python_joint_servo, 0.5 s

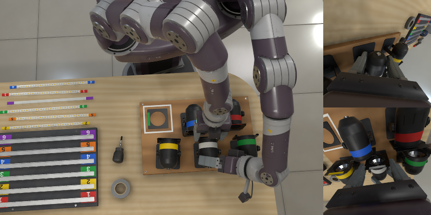R joints -32 45 -9 125 -41 14 88, 408 -15 100, 20 -6 -98, 29 96 0, 69. L joints -11 65 21 48 -139 -75 -32, 480 -36 63, -43 -55 -71, -21 -71 68, 57. Torso joints 742. Base. Camera 581 -241 1203, -27 10 -96, 32 95 1
right.servo_j([-0.555, 0.788, -0.165, 2.189, -0.721, 0.242, 1.539])
right.gripper.move(0.069)
left.servo_j([-0.195, 1.138, 0.365, 0.833, -2.435, -1.302, -0.566])
left.gripper.move(0.057)
torso.move(0.742)
base.move(0.000, 0.000, 0.000)

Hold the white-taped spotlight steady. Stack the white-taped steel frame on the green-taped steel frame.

right.servo_j([-0.551, 0.655, -0.213, 2.215, -0.447, 0.372, 1.250])
right.gripper.move(0.058)
left.servo_j([-0.197, 1.137, 0.366, 0.834, -2.436, -1.297, -0.564])
left.gripper.move(0.046)
